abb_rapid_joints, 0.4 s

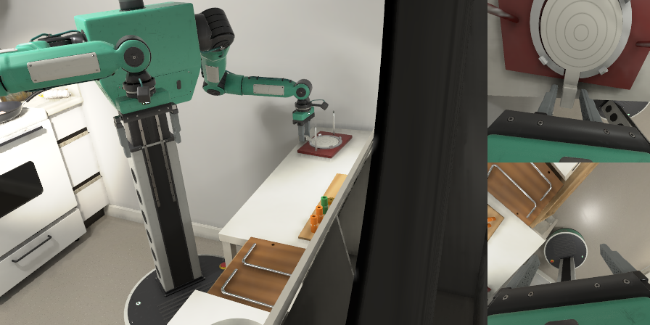R joints 98 39 -92 118 -83 90 -101, 485 -126 370, 0 0 -100, 0 -100 0, 110. L joints -51 13 57 109 47 -85 -18, 26 623 30, -1 0 -100, 45 -89 0, 40. Torso joints 795. Base. Camera 1375 -326 724, -81 39 -43, 48 87 -11
T_ROB_R: MoveAbsJ [97.6,38.8,-91.8,117.7,-83.3,89.9,-101.2], vmax, fine, tool0;
T_ROB_R: g_MoveTo 110.0;
T_ROB_L: MoveAbsJ [-51.2,12.6,57.2,109.4,46.8,-85.4,-18.1], vmax, fine, tool0;
T_ROB_L: g_MoveTo 40.0;
Set_torso [795.1];
Set_base [0.0,0.0,0.0];

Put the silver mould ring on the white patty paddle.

T_ROB_L: MoveAbsJ [-51.4,12.8,57.7,110.0,47.2,-86.0,-17.8], vmax, fine, tool0;
